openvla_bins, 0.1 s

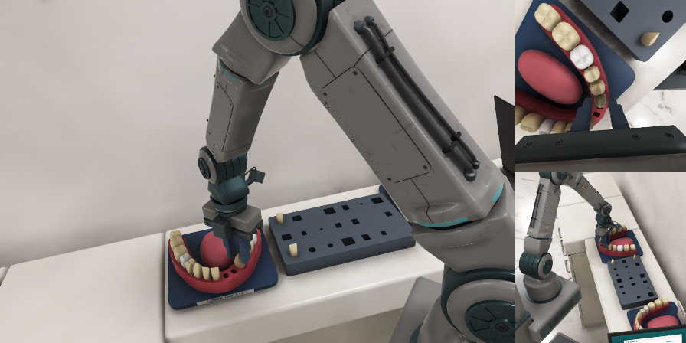R -39 170 788, 10 85 52, 84 21 -50, 26. Base. Camera 627, -11 -85 -52

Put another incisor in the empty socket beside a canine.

132 120 125 129 135 132 61 128 128 128
